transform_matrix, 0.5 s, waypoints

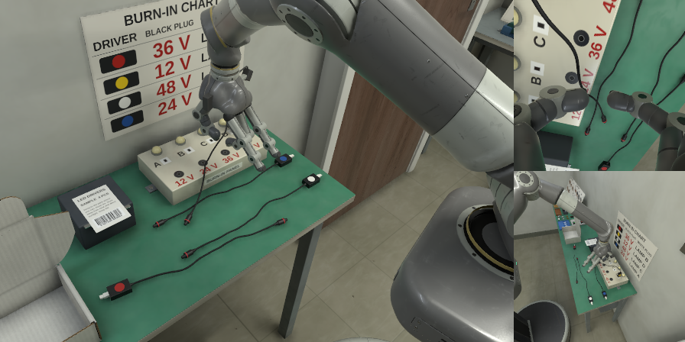R 645 -37 131, -1 0 -100, -100 -7 1, 19, tips 0 -24 157, 30 124 157, 0 19 159, -30 124 157. Base. Camera 137 560 754, 42 -61 -67, -78 -62 8
matrix: 0.069 -0.998 -0.013 0.645 -0.998 -0.069 0.000 -0.037 -0.001 0.013 -1.000 0.131; gripper: 0.019; thumb: 0.000 -0.024 0.157; index: 0.030 0.124 0.157; middle: 0.000 0.019 0.159; ring: -0.030 0.124 0.157
base: 0.000 0.000 0.000

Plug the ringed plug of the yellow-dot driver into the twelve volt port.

matrix: 0.263 -0.965 -0.026 0.614 -0.965 -0.262 -0.008 0.066 0.001 0.028 -1.000 0.111; gripper: 0.020; thumb: 0.000 -0.023 0.158; middle: 0.000 0.021 0.160
base: 0.001 0.000 0.000
